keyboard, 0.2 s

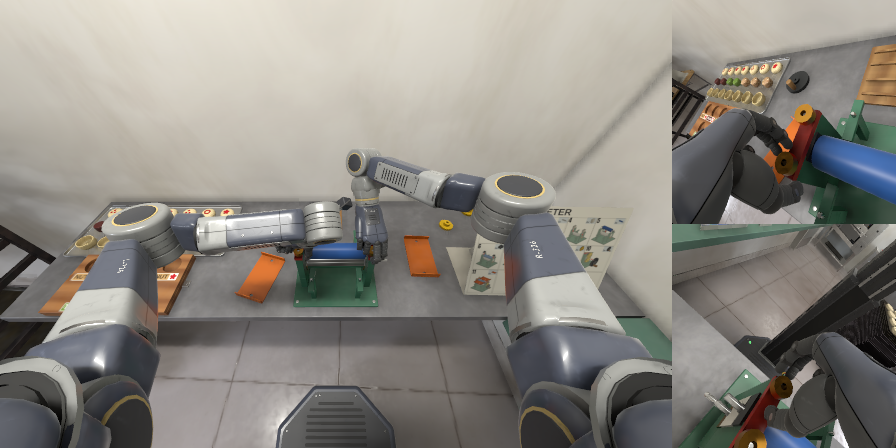R 102 510 360, 0 100 0, 18 0 -98, 40, tips 15 19 125, 24 74 125, 6 74 125, -10 41 66, -22 39 60. L -101 510 355, 0 100 0, 76 0 -64, 40, tips 15 -20 124, 24 -74 126, 6 -74 125, -10 -40 66, -21 -39 59. Base. Head 0 48. Camera 1529, 0 75 67, 100 0 0

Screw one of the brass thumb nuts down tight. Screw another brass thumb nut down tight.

R> f1 s1 L> w1
